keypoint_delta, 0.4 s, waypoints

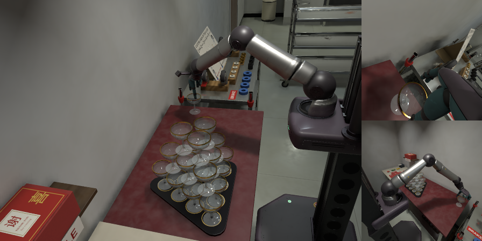R -4 827 1514, 0 100 -1, -15 1 99, 94, tips 15 -8 124, 24 101 125, 6 101 125, -10 40 66, -21 39 60. Base. Camera 960, -5 56 83, 100 9 0

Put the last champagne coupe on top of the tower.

R500522499500499496498499505t500500500i500500500m500500500r500500500l500500500
